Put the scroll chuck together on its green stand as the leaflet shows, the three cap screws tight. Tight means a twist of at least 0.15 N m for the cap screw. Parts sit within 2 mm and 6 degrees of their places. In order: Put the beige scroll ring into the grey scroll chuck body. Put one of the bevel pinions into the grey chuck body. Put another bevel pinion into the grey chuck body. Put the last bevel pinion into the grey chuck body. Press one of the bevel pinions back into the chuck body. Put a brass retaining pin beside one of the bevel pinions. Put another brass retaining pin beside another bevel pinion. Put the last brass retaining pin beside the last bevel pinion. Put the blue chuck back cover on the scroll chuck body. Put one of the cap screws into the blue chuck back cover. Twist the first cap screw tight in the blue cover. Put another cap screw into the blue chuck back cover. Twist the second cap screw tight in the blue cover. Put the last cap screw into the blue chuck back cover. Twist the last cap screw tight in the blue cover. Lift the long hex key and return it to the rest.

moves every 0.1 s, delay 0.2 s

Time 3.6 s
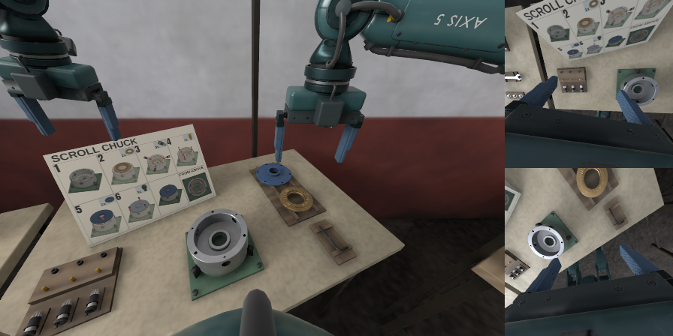C537 R528552322500600500600500498110e596507289 L411542329482598505598518511110e391492256

L461495474501492506500e495498468
L460497471501491505500e495500466
L462500467501491504500e494502465
L463503465500491503500e494505464
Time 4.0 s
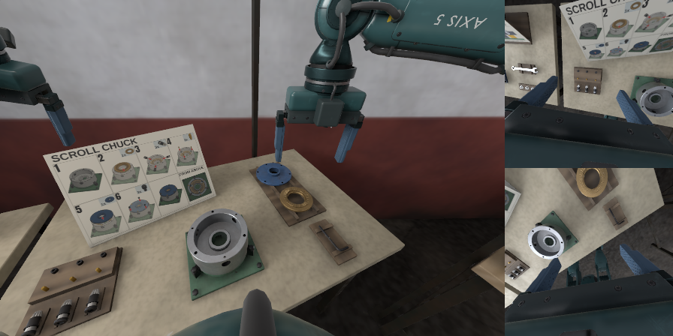C537 R528552322500600500600500498110e596507289 L396539320473596505594525522110e389491245

L465507464500492502500e495508465
L469511463500492501500e495511465
L473515463499492499500e494514467
L477518464499493498500
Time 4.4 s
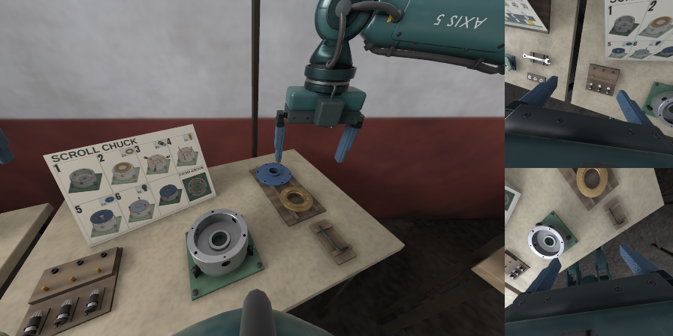C537 R528552322500600500600500498110e596507289 L379541305469595503589529534110e386494229

L481522466499495497500
L485525468499496496500e494521472
L490527471499496496500e494524475
L494529474499497495500e495525478
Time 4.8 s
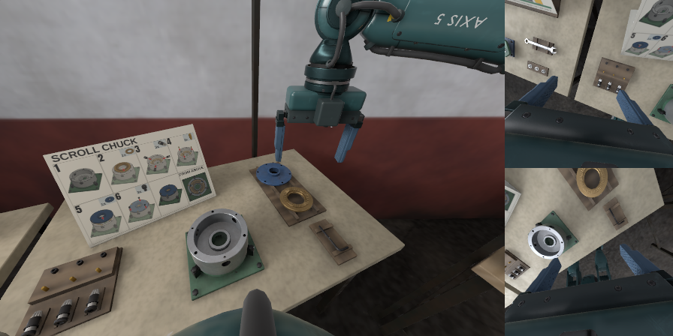C537 R528552322500600500600500498110e596507289 L368550288472596499586525544110e382504212

L498530477499498494500e495526480
L502529481499499494500e495526483
L505529485499501494500e495526486
L508528488500502494500e496526488
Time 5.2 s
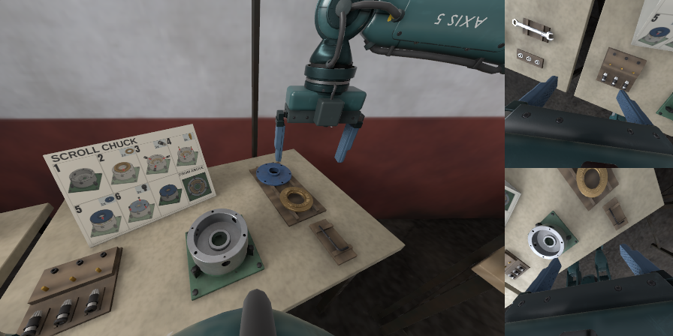C537 R528552322500600500600500498110e596507289 L366562278480598498586519547110e381512204

L510526491500502494500e496525490
L511524494500502495500e496524493
L511522496500502495500e497521495
L511519497500503495500e498518495
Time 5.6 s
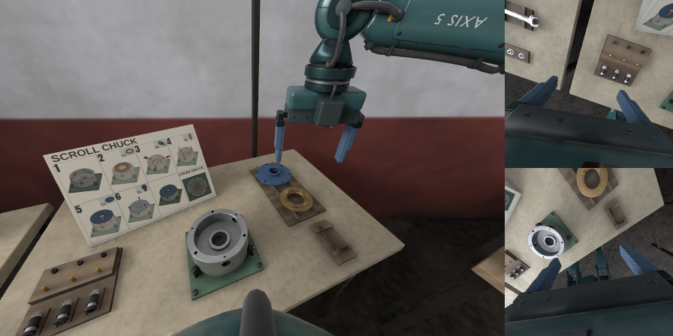C537 R528552322500600500600500498110e596507289 L369574272489599498589511545110e379524198

L511516498501503496500e498518498
L511514499501502496500e498517499
L509512500500502497500e498513499
L507509501500502498500e499508499
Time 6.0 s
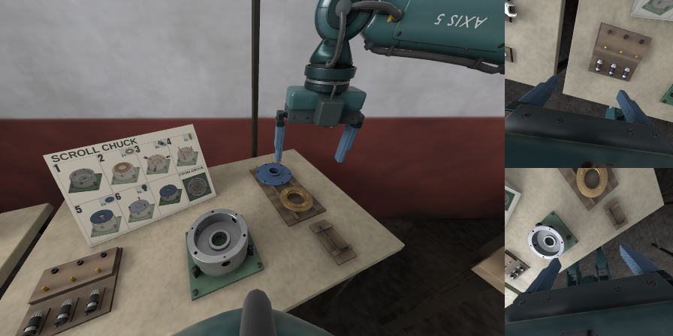C537 R528552322500600500600500498110e596507289 L374583271496600499591504541110e378533196

L505506501501502498500e500505500
L504504500e500505499
hold
hold
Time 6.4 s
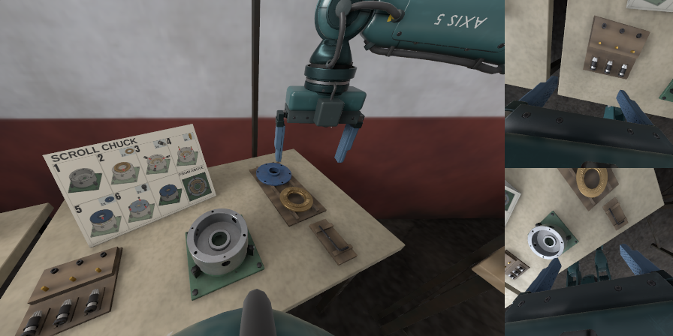C537 R528552322500600500600500498110e596507289 L377587271500600500592500538110e377537196

hold
R502508505500500500496 L501509499500500500492
R504517511500501500488 L502518498500500500478
R506528519 L503525499
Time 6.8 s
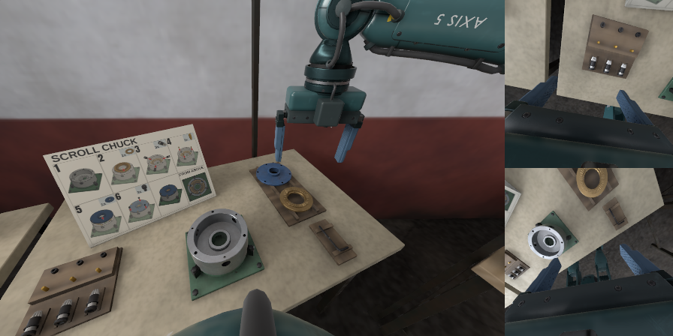C537 R528552322500600500600500498110e596507289 L377588271500600500592500538110e377537196

R509536525500502500489 L504530499500500500478
R510543530 L504532498e499504502
R511546532500502500488 L504532497500500500482
R511548532 L504532498
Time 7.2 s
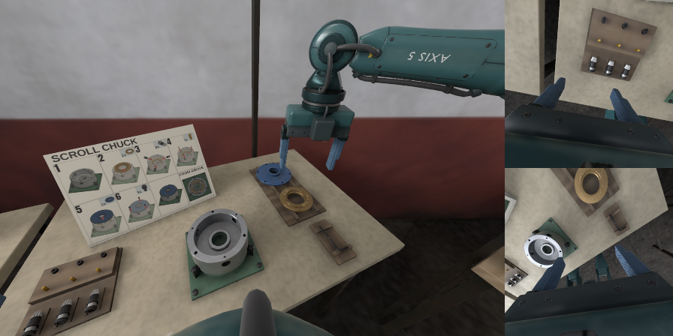C537 R531564329500600499600500496089e597513292 L379598270500600500592500538080e378537196

R511549532501502500488 L504532498500500500482
R511548532501502500500e493522510 L504531498
R511547532501502500488 L503531498500500500489
R511547533501502500500 L502525498
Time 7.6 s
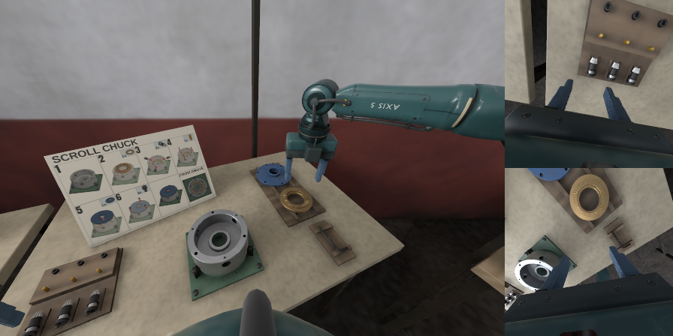C537 R536585343500600499600500493069e596525298 L380613269500600500592500538053e377538197

R511547533501502500491 L502517499
R510543529 L502509499
R508537525500501500497
R506527519500501500500
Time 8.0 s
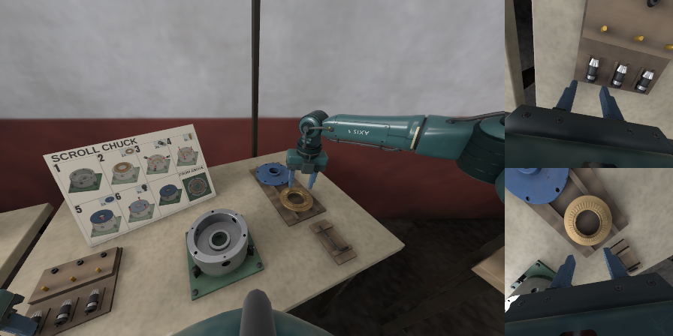C537 R541608359500600500599500490049e589538304 L382624268500600500592500538042e375538201

R503517512501501500500
R501508506
hold
hold
